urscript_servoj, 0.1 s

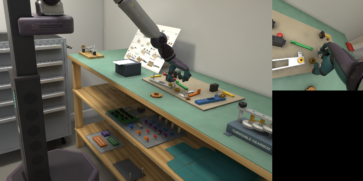R joints 67 78 29 69 -59 7 18, 517 -466 904, 0 0 -100, 87 -49 0, 22, tips 16 21 106, 17 73 108, 6 44 74, -10 40 66, -21 39 60. Torso joints 878. Base. Camera -313 -1316 1301, 53 77 -36, 83 -55 4
servoj([1.1716, 1.3639, 0.5055, 1.2004, -1.0259, 0.1196, 0.3074])
rq_move(197)
set_thumb([0.016, 0.021, 0.106])
set_index([0.017, 0.073, 0.108])
set_middle([0.006, 0.044, 0.074])
set_ring([-0.010, 0.040, 0.066])
set_little([-0.021, 0.039, 0.060])
set_torso([0.878])
set_base([0.000, 0.000, 0.0000])

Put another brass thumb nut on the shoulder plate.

servoj([1.1530, 1.4237, 0.4801, 1.1550, -1.0270, 0.0907, 0.3057])
set_thumb([0.015, 0.021, 0.106])
set_middle([0.006, 0.043, 0.073])
set_base([0.000, 0.000, -0.0002])
